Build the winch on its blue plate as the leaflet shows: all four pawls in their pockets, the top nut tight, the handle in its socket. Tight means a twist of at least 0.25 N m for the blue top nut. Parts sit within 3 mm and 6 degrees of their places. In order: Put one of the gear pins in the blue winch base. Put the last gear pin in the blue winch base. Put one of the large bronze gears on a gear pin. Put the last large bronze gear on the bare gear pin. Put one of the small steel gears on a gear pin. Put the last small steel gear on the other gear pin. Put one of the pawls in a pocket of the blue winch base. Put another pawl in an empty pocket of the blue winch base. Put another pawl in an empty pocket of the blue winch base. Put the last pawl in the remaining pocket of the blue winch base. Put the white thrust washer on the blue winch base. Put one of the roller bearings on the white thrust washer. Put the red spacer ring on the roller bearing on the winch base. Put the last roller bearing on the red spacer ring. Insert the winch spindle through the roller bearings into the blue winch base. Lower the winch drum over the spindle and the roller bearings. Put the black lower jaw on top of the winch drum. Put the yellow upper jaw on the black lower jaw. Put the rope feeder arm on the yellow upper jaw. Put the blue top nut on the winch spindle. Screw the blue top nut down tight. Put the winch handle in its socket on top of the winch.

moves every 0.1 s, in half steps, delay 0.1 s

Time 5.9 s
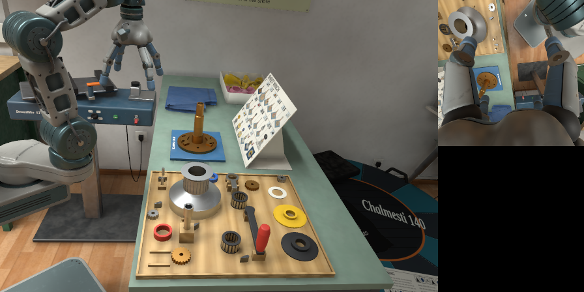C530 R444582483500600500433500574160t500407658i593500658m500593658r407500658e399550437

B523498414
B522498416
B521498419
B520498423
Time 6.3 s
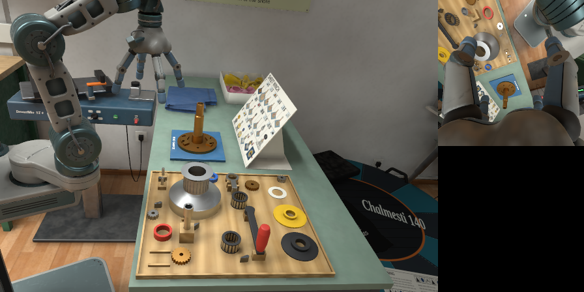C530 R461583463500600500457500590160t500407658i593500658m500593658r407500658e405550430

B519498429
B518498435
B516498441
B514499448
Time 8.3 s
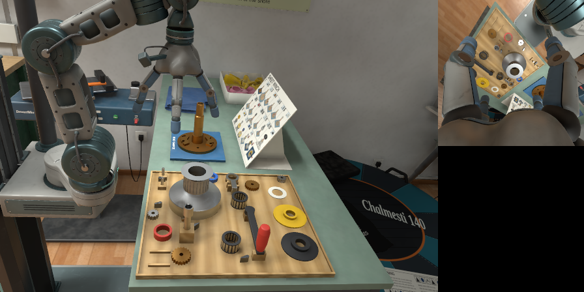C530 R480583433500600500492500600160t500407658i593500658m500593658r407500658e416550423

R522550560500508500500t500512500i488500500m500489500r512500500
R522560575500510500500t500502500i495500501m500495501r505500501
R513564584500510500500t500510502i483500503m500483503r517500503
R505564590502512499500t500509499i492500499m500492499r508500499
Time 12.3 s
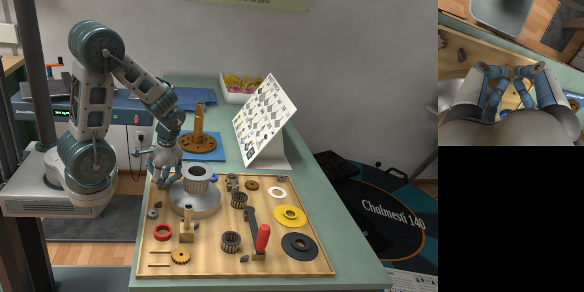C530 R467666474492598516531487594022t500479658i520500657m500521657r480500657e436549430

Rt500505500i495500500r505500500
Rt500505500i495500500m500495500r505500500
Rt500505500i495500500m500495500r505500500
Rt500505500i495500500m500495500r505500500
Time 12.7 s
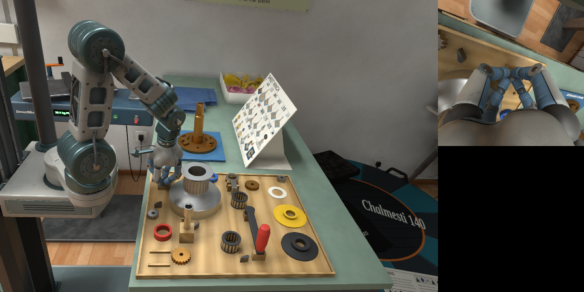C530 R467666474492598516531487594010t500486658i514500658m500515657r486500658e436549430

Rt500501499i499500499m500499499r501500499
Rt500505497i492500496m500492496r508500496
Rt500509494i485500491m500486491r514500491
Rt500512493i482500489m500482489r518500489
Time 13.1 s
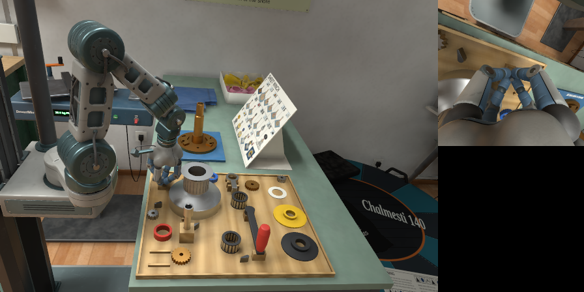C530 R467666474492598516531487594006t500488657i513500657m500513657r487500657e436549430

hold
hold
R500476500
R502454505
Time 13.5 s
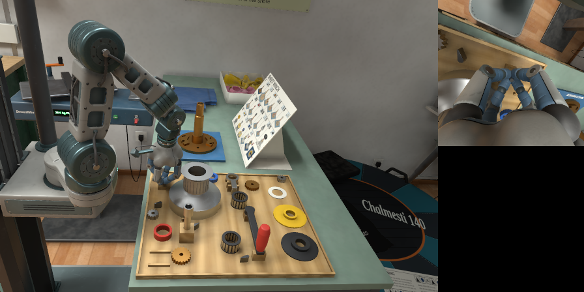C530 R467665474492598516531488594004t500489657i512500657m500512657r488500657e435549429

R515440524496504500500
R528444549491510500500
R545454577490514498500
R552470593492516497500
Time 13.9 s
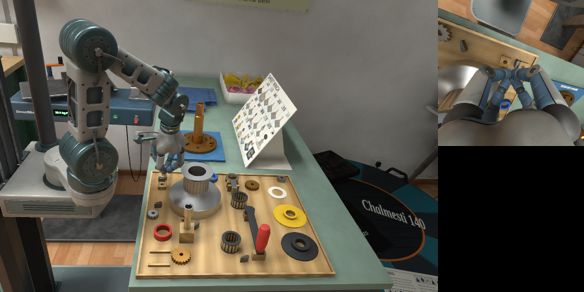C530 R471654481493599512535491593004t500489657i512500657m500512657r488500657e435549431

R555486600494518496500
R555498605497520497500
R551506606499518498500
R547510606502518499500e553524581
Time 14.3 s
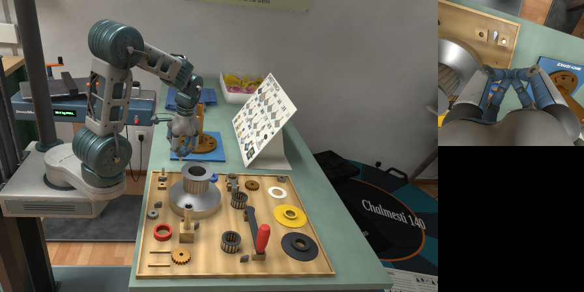C530 R482651501496600509547494588004t500489657i512500657m500512657r488500657e448551448

R541510609506518499500e548530575
R535508609508518499500
R528506603508516499500
R522506595509514500500
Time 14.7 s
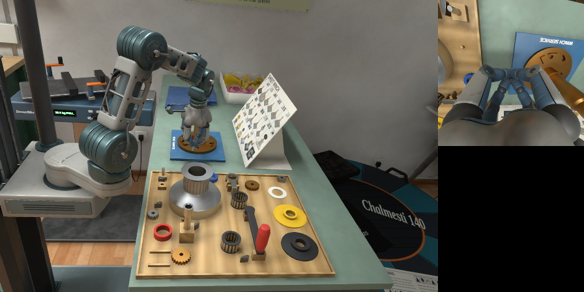C530 R491653524497599512557492581004t500489657i512500657m500512657r488500657e457557464

R515504574509512500500
R510502552508508499500
R503500527
R501500508502502499500
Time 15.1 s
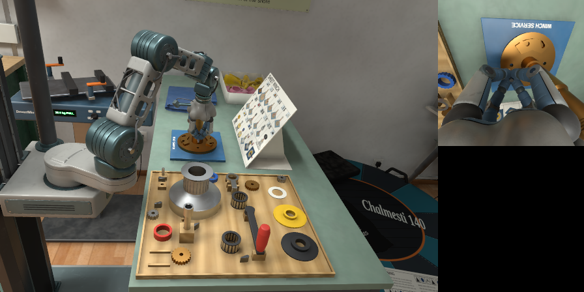C530 R494654538498599517563488576004t500489657i512500657m500512657r488500657e461560471

hold
hold
hold
R498516501
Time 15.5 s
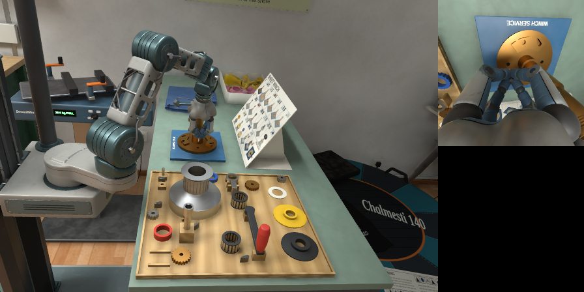C530 R494654538498598517564488576004t500489657i512500657m500512657r488500657e461560471

R498530501
R498534501
R497528499
R499522498
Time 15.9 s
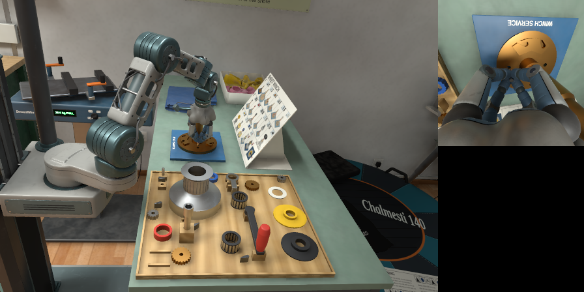C530 R493660538498598517564488576004t500489657i512500657m500512657r488500657e462561473

R500518500
R500518500
R500518500
hold
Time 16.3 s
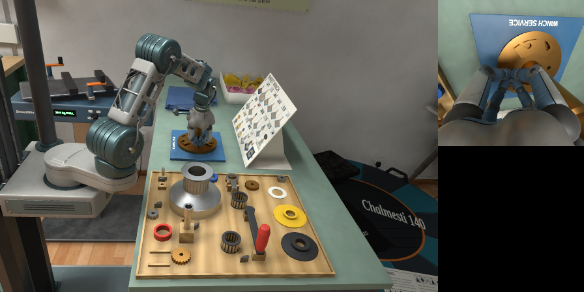C530 R493664538498598517564488576004t500489657i512500657m500512657r488500657e462562474

hold
hold
R499500498t500508496i487500493m500487493r513500493
Rt500503499i496500498m500496498r504500498
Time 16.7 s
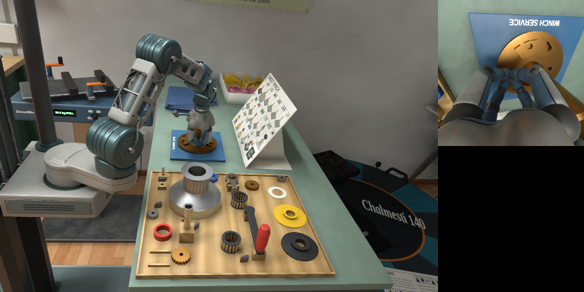C530 R493664539498598517564488576004t500489657i512500657m500512657r488500657e463563475

Rt500499500i501500500m500501500r499500500
Rt500497500i503500500m500503500r497500500
Rt500495500i505500500m500505500r495500500
Rt500493500i507500500m500507500r493500500
hold
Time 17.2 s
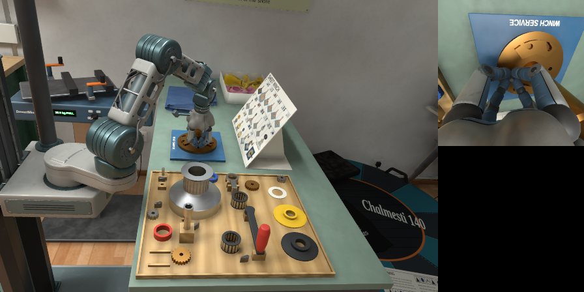C530 R493664538498598517564488576013t500484657i516500657m500516657r484500657e462562475

Rm500503500
hold
hold
R500478496
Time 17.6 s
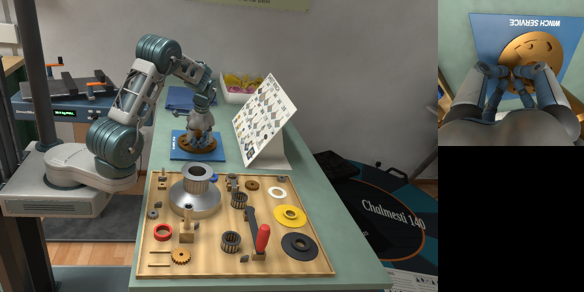C530 R493664538498598517564488576021t500480657i521500657m500520657r480500657e462562475

R499456487497500499500
R488440468490500498500
R473438449481500497500
R459452431475500498500
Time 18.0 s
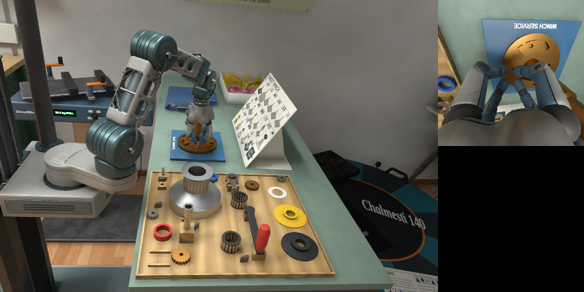C530 R491654532500599511564492577021t500480657i521500657m500520657r479500657e458557469

R451470419473500499500
R450488411473500499500
R449498409475500498500
R448504407478500499500
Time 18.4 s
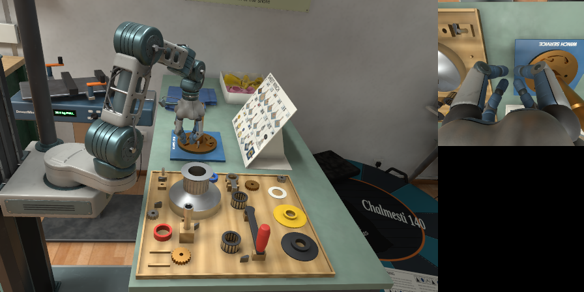C530 R482650517501600496564502577021t500480657i521500657m500520657r479500657e452554463

R448504407480500500500
R453504414485502500500
R460504424489500500500
R468504442494500501500
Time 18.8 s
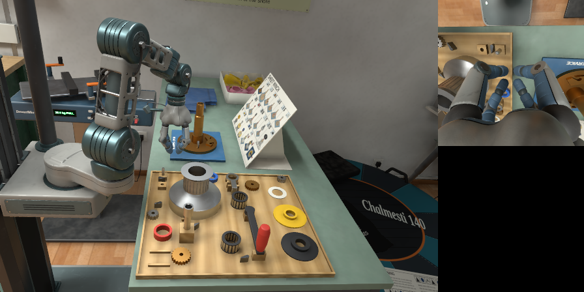C530 R472650498502599485564510576021t500480657i521500657m500520657r479500657e445550453

R478502460
R488500479
hold
hold
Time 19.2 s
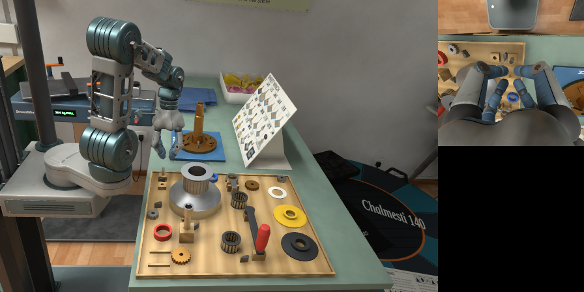C530 R468651491502599483564512576021t500480657i521500657m500520657r479500657e441549446

hold
R495518493
R488534488
R485542487
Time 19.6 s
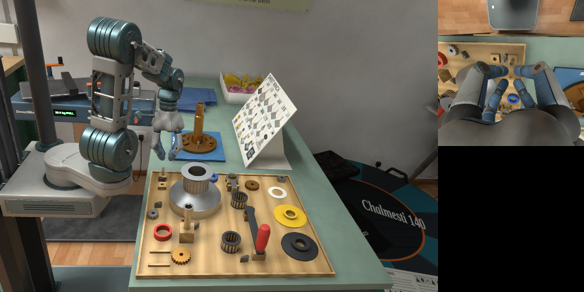C530 R467654490501599483564512576021t500480657i521500657m500520657r479500657e442549447

R487542490
R493542494
R497538497
R499530498
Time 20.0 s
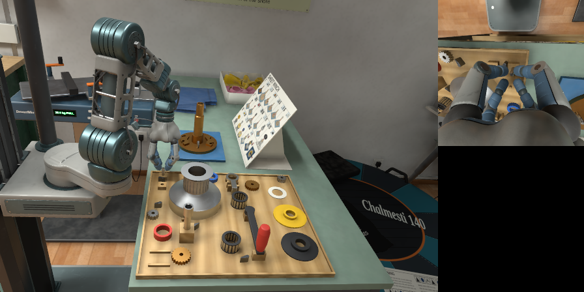C530 R465662488501598483564512576021t500480657i521500657m500520657r479500657e442550449

R500520500
R500510500
R500504500
hold
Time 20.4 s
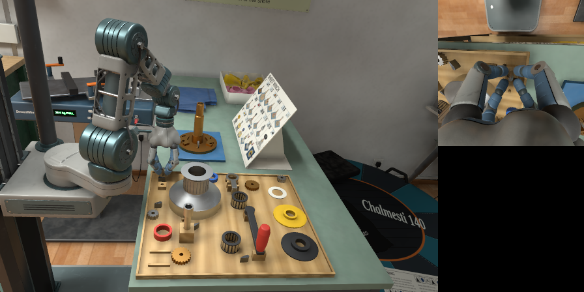C530 R465666488501599483564512576021t500480657i521500657m500520657r479500657e444551453

Rt500504500i495500500m500496500r505500500
hold
Rt500504500m500496500
Rt500504500i495500500m500496500r505500500
Rt500504500i495500500m500496500r505500500
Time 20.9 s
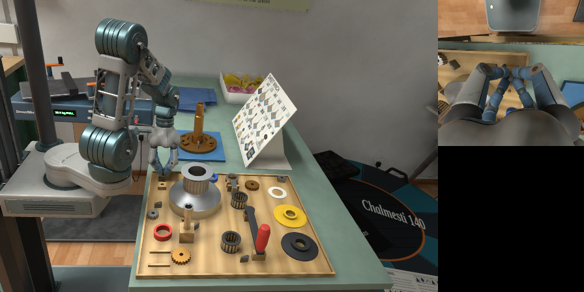C530 R465666488501599483564512576013t500484657i516500657m500516657r484500657e444551452

Rt500504500i495500500m500496500r505500500
Rt500504500i495500500m500496500r505500500
Rt500501500i498500499m500499500r502500499
Rt500504497i492500495m500493496r508500495
Rt500509495i485500491m500486492r515500491
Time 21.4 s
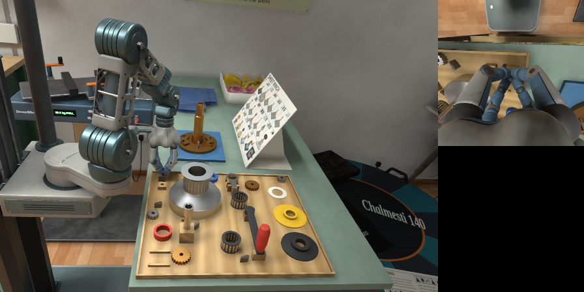C530 R465665489501599483564512576007t500487658i513500658m500513658r487500658e444551452

Rt500512493i481500488m500482489r519500488
Rt500511494i482500489m500484490r518500489
hold
Rr517500490
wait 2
R500478500
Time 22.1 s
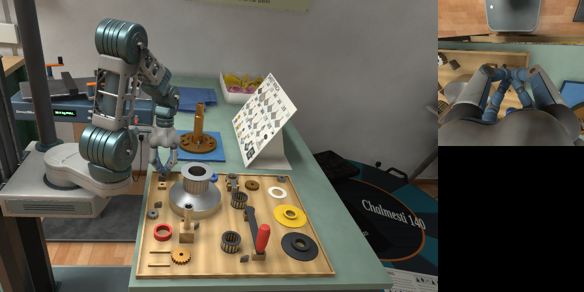C530 R465666489501599483564512576005t500489656i512500657m500512656r488500657e444551452

R498456505
R492450527
R488460558
R487476589
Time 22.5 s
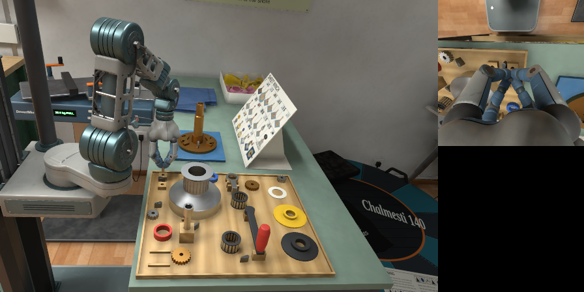C530 R464658492502599483564512576004t500489656i512500657m500512656r488500657e442550451

R487486609e514518577
R493494617
R498496619
R505498620
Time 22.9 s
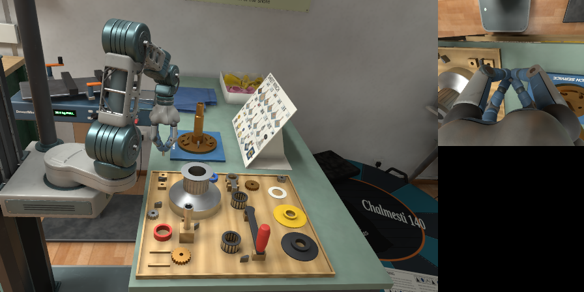C530 R462655514501598483564513576004t500489656i512500657m500512656r488500657e446554469

R507498619
R510498616
R510500618
R513500619
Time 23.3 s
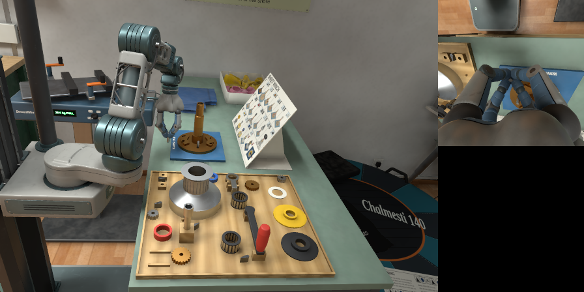C530 R464654539501598482564513576004t500489656i512500657m500512656r488500657e449560490

R517500617
R524498614
R537500608
R554500588
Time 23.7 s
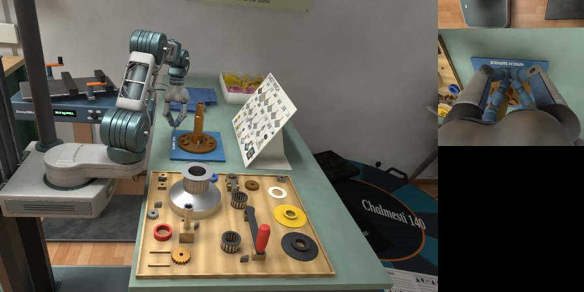C530 R468654563501598482564513576004t500489656i512500657m500512656r488500657e452569511

R571500556
R582498512
R582498477
R566498460
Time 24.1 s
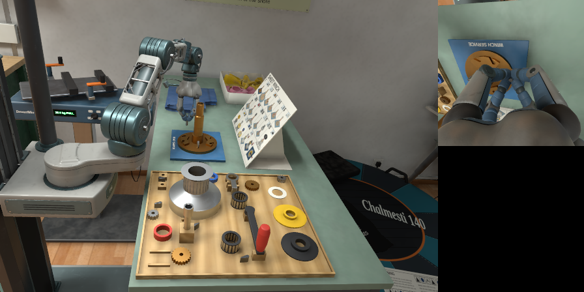C530 R483654572500598482564513576004t500489656i512500657m500512656r488500657e457574518

R545500463
R522500480
R508500492
hold
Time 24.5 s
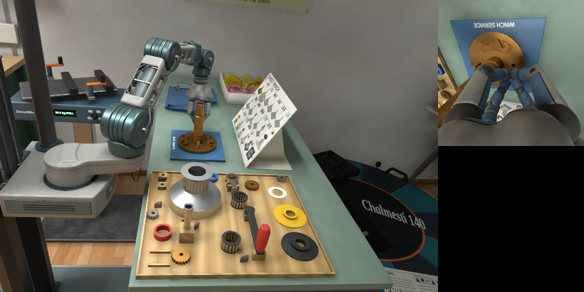C530 R491654566501599483564512576004t500489656i512500657m500512656r488500657e459573515

hold
R500516500
R500530500
R499534498
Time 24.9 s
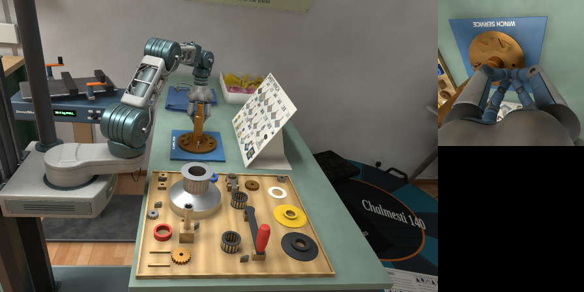C530 R491657566501598483564512576004t500489656i512500657m500512656r488500657e460574515

R499526498e507516501
R499520498
R500518500
R500518500
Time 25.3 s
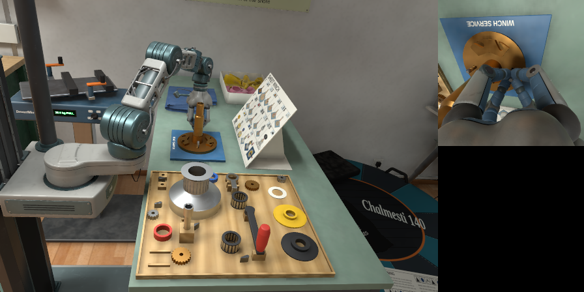C530 R491662566501599483564512576004t500489656i512500657m500512656r488500657e461577515

R500518500
hold
hold
hold
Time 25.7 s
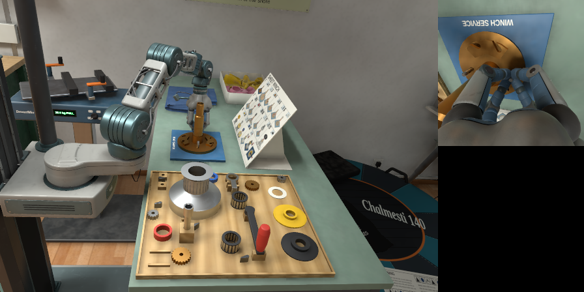C530 R491664566501598483564512576004t500489656i512500657m500512656r488500657e461577515

R500500500t500507497i487500493m500488494r513500493
Rt500502499i495500498m500496498r505500498
Rt500499500i501500500m500501500r499500500
Rt500497500i503500500m500503500r497500500
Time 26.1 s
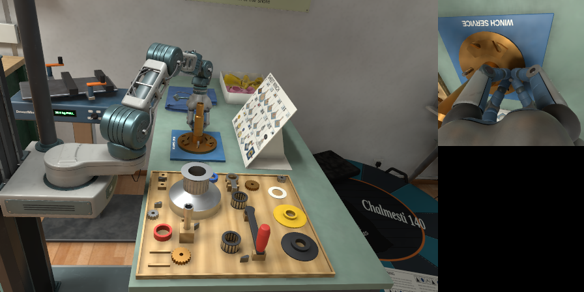C530 R491664566501599483564512576007t500487657i513500658m500513657r487500658e461577515

Rt500495499i505500499m500505499r495500499
Rt500493500i507500500m500507500r493500500
Rm500505500
Rm500503501
Rt500499501
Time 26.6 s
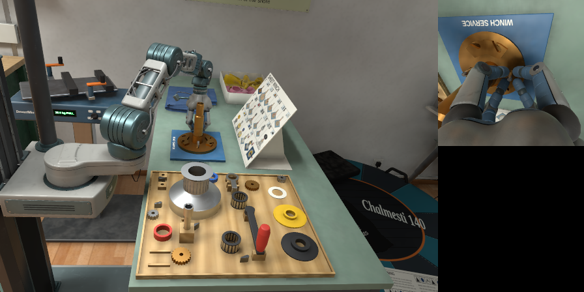C530 R491664566501599483564512576021t500480657i520500657m500520657r480500657e461577515

hold
hold
R501474506
R504450514t500494500i506500500m500506500r494500500
R517440534504500500500t500493500m500507500
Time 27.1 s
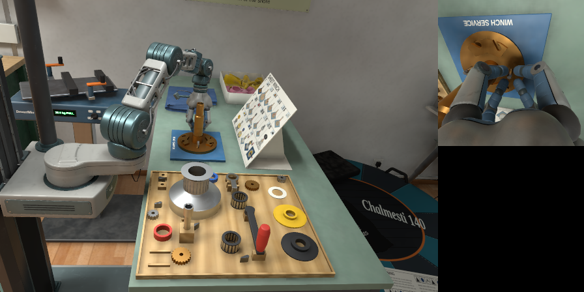C530 R491661567501599483564512576022t500480658i521500658m500520657r479500658e461577516

R534450553509500500500t500495500i505500500m500505500
R550472563513500501500t500491500i509500500m500510500r491500500
R556492558516500502500t500495500i506500500m500505500r494500500
R563496525515500500500t500491500i509500500m500509500r491500500
